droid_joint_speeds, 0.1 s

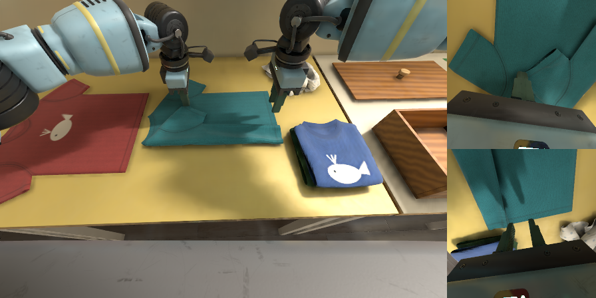R joints 140 27 -107 87 -76 81 -36, 580 -143 65, 0 0 -100, 100 5 0, 30. L joints 127 19 -96 68 -86 85 -38, 634 120 23, 0 -1 -100, -100 -5 0, 0. Torso joints 271. Base. Head 0 58. Camera 223 0 396, 53 0 -85, 0 -100 0

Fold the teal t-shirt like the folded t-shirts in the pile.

[0.00, 0.00, 0.00, 0.00, 0.00, 0.00, 0.00, 0.73, 0.04, -0.10, 0.03, -0.23, 0.04, 0.07, -0.13, 1.00, 0.000, 0.000, 0.000, 0.00, 0.00, 0.00]
